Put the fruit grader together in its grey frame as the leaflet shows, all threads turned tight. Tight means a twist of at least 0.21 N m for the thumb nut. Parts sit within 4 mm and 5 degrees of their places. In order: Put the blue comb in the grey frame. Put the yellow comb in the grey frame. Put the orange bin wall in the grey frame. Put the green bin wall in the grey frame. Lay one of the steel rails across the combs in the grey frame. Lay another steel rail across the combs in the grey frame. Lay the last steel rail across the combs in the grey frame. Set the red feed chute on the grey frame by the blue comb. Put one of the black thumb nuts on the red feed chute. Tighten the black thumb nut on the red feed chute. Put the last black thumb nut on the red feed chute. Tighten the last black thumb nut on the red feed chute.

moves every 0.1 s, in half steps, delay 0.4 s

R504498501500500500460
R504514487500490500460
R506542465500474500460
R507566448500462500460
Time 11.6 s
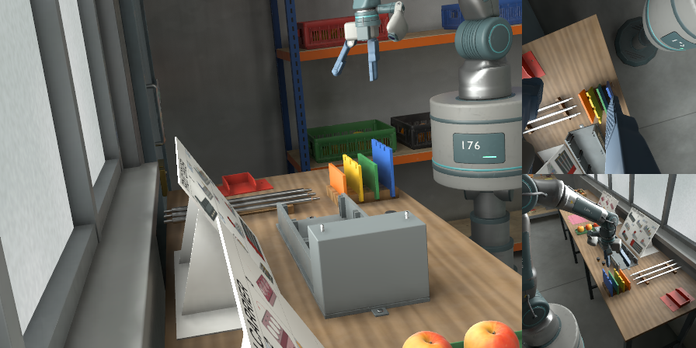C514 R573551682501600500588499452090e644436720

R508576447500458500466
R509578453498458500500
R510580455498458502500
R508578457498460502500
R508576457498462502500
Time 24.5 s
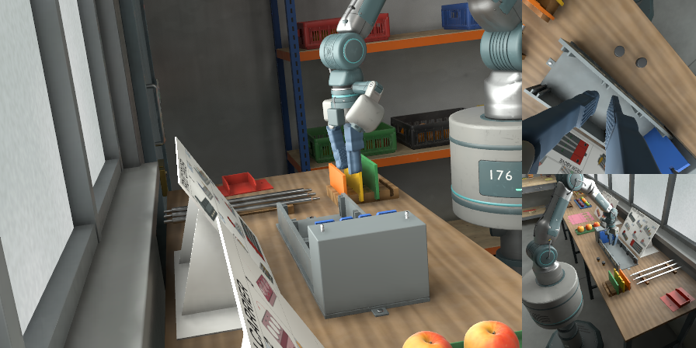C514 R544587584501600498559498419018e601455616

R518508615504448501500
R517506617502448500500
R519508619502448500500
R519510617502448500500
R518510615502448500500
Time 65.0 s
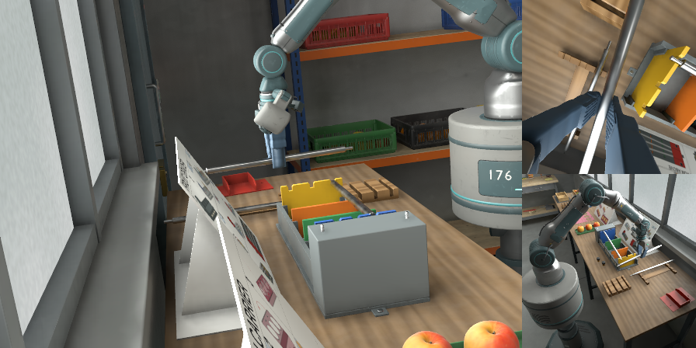C514 R505590627498600500533500406015e581466637

R554462406498446502500
R552470402498444502500
R551480398496444501500
R545496396496446499500
R537514397496446499500
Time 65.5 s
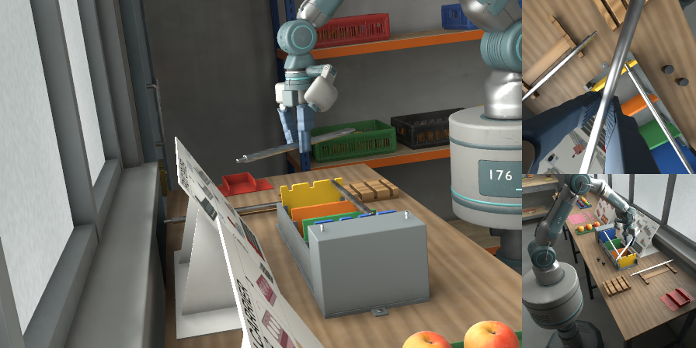C514 R520577605497600497574500433015e595455629

R523540405496446499500
R509562416496448499500
R496574442496454501500
R488572465496462501500
R487556483498478502500
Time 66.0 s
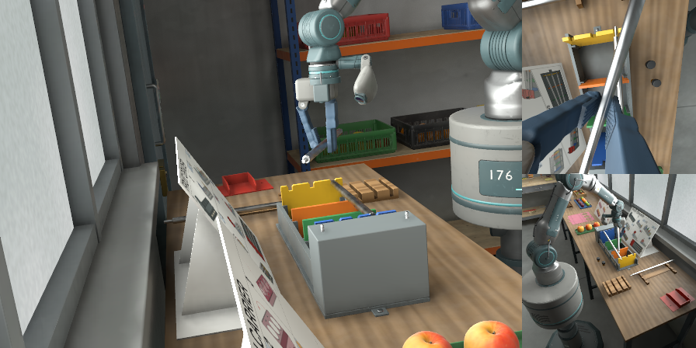C514 R532575579498600494597500476015e601454618

R491536492
R496514497
hold
R502496502
hold
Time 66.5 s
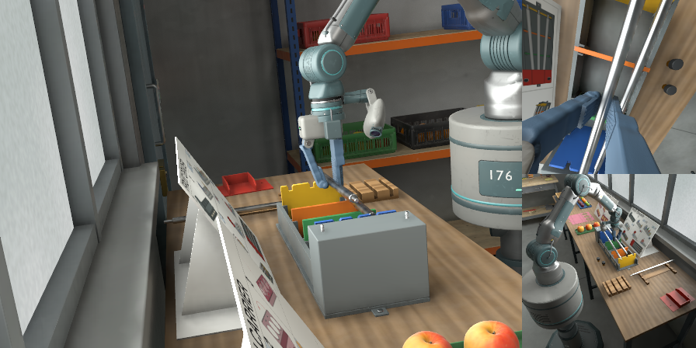C514 R531592565501600491599500513015e592466608

R502498500500498500500
R502504500
R502512502
R502516502498500500500
R504516503
R504516501
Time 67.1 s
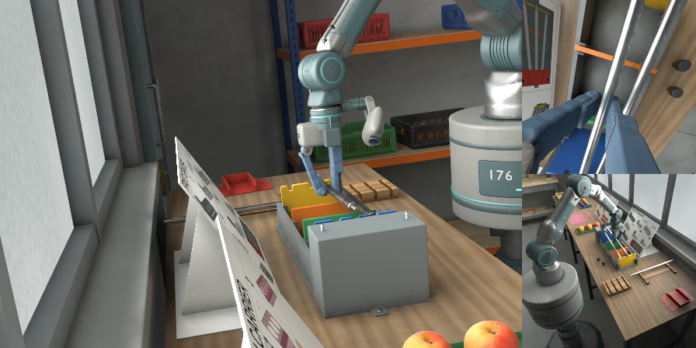C514 R530595565501600491599500514015e591467607

R504514501
R502510500500500500500
R502504500
R502502500
hold
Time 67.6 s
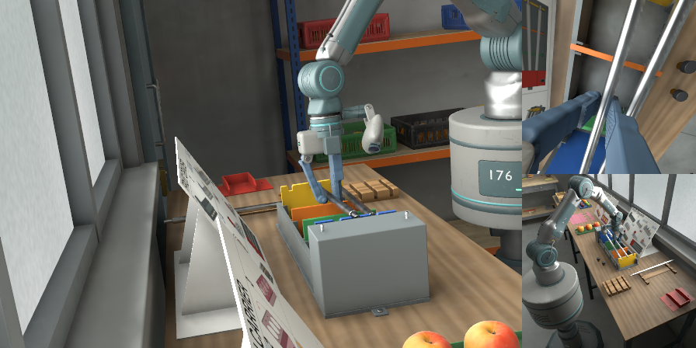C514 R530599565501600491599500514015e589470607

hold
R502502500500500500510
hold
hold
hold
R504484503
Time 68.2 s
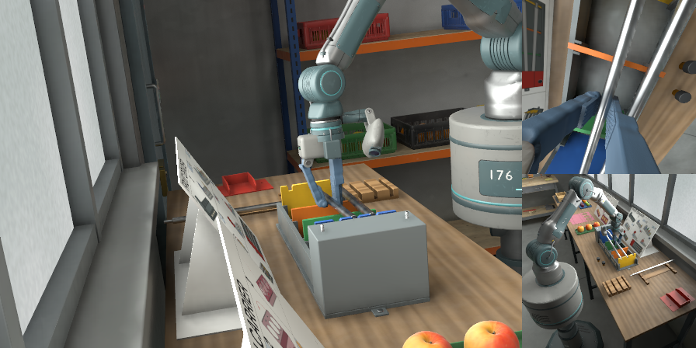C514 R530601565501600491599500514015e588471606

R508462503
R507442505500502500500
R505432507500508500500
R485440526502520500500
R461456556502536500500
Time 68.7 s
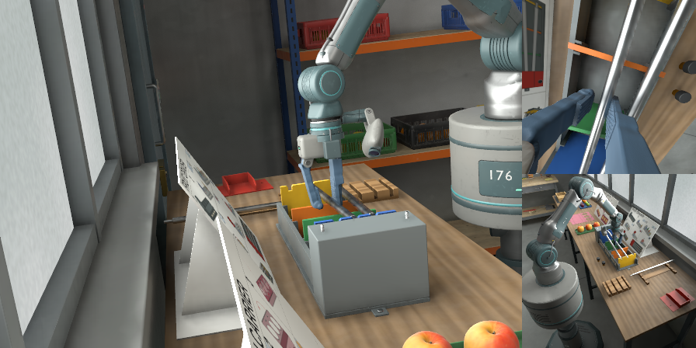C514 R530600565501600491599500514025e588471606

R441476581502548498500
R435490590502552498500
R435500588504552501500
R438506586504552501500
R438510586504552501500
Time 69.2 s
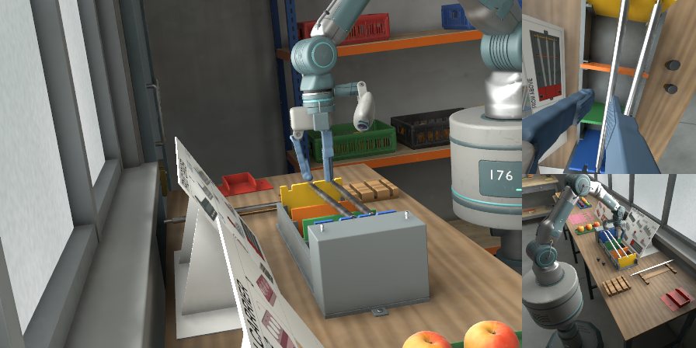C514 R525586573500600491600500495025e592464612

R437516588502552498500
R437520588502552498500
R437524588504552499500
R438526584504550501500
R440530583502550500500
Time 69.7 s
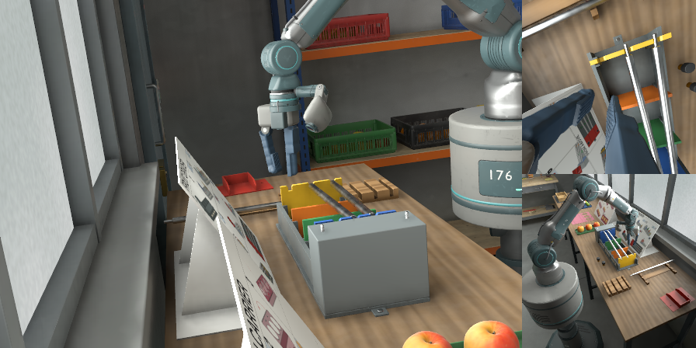C514 R508588595498600495587499450025e584468622

R443536581502552500500
R443542581502552498500
R448552574502550498500
R456560565502548498500
R469560545502538500500
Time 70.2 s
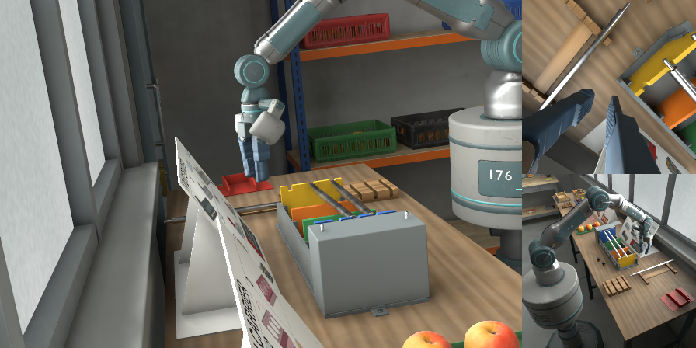C514 R491596617498600498555499416025e573479631

R483550525502522502500
R494532509500508502500
R502512502500502502500
hold
hold
